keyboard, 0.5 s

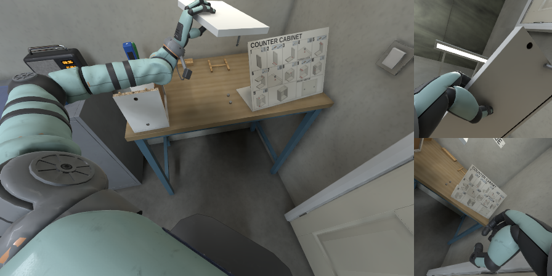R 397 180 185, 0 100 0, 6 0 100, 9, tips 14 24 90, 15 55 91, 5 37 62. L 7 152 537, 85 -3 53, 3 100 1, 10, tips 10 -29 103, 18 -51 105, 3 -52 106. Base. Head 29 50. Camera 563, -2 80 61, 100 3 0

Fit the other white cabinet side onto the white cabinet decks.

R> d1 s1 x1 L> d2 r1 s1 x10 index 0 0 1 middle 0 2 -2 B -24 36 -1.5
